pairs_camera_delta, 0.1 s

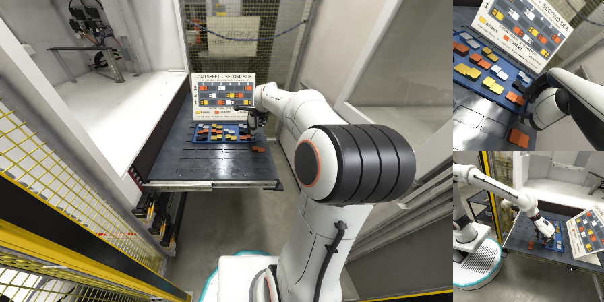R 140 -100 826, 2 74 67, 5 -67 74, 35, tips 21 38 177, 34 95 178, 9 94 178, -14 56 92, -31 56 80. Base. Head 0 42. Camera 562, 0 -74 -67

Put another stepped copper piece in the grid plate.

position x=-8 y=-11 z=+25 rotation rx=-0.6 ry=-0.1 rz=+1.0 grip=-1 thumb thumb_x=+0 thumb_y=+0 thumb_z=+0 index index_x=+0 index_y=+1 index_z=+0 middle middle_x=+0 middle_y=+0 middle_z=+0 ring ring_x=+0 ring_y=+1 ring_z=+2 little little_x=+0 little_y=+0 little_z=+2 | base forward=+0 left=+0 turn_left=+0.0
